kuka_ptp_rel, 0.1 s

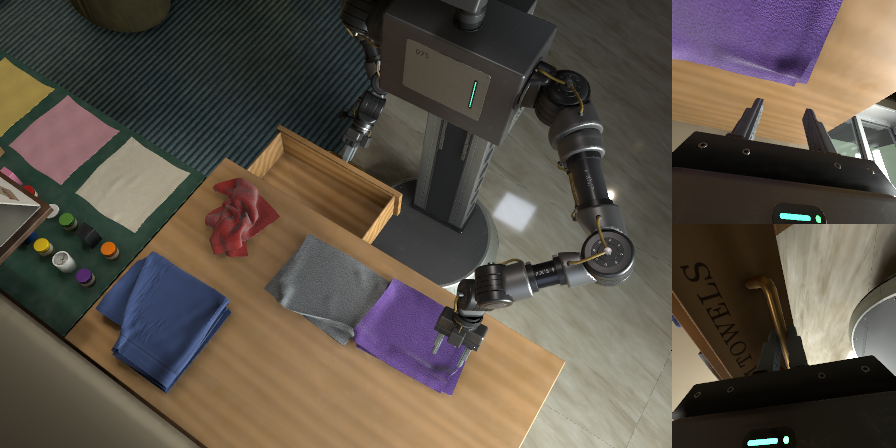R joints -45 27 -40 100 43 -5 -69, 147 -280 695, 75 -2 -66, -66 1 -75, 12. L joints 85 44 -108 100 -53 -30 -37, 602 316 931, 46 3 -89, -5 100 0, 56. Torso joints 824. Base. Camera 1091 355 2482, -37 -27 -89, -54 84 -3

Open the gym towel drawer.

R: GRIP(0.4)
L: PTP_REL {A1 0.01, A2 -0.04, A3 0.00, A4 0.01, A5 -0.05, A6 -0.02, A7 0.06}
